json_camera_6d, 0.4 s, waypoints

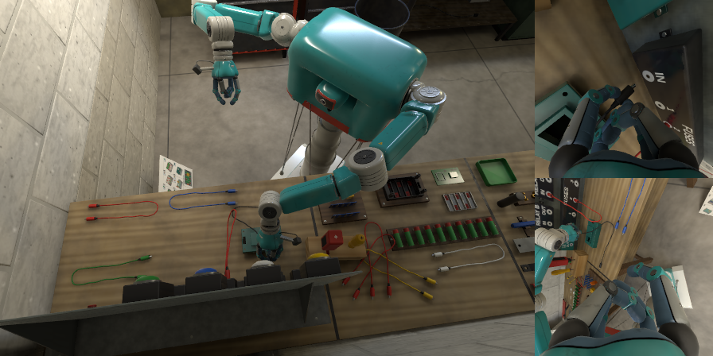R -133 -257 922, 4 90 44, 33 -43 84, 0, tips 0 22 80, 15 0 123, 0 -7 98, -15 0 123. L 7 267 904, -1 88 48, 40 45 -80, 0, tips 0 -22 80, 15 0 125, 0 7 98, -6 0 120. Base. Camera 1860, 1 -42 -91
{"right": {"position": [-0.133, -0.257, 0.922], "rotation": [-0.944, -0.112, 0.310, 0.327, -0.430, 0.841], "gripper": 0.000, "thumb": [0.000, 0.022, 0.080], "index": [0.015, 0.000, 0.123], "middle": [0.000, -0.007, 0.098], "ring": [-0.015, 0.000, 0.123]}, "left": {"position": [0.007, 0.267, 0.904], "rotation": [0.915, -0.185, 0.357, 0.402, 0.445, -0.800], "gripper": 0.000, "thumb": [0.000, -0.022, 0.080], "index": [0.015, 0.000, 0.125], "middle": [0.000, 0.007, 0.098], "ring": [-0.006, 0.000, 0.120]}, "base": [0.000, 0.000, 0.000]}

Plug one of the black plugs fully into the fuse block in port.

{"right": {"position": [-0.133, -0.258, 0.922], "rotation": [-0.944, -0.112, 0.310, 0.327, -0.430, 0.842], "gripper": 0.000, "thumb": [0.000, 0.024, 0.085], "index": [0.015, 0.000, 0.122], "middle": [0.000, -0.017, 0.087], "ring": [-0.015, 0.000, 0.123]}, "left": {"position": [0.007, 0.276, 0.900], "rotation": [0.916, -0.184, 0.357, 0.402, 0.445, -0.800], "gripper": 0.000, "thumb": [0.000, -0.023, 0.085], "index": [0.001, 0.000, 0.118], "middle": [0.000, 0.016, 0.087], "ring": [0.009, 0.000, 0.110]}, "base": [0.000, 0.000, 0.001]}
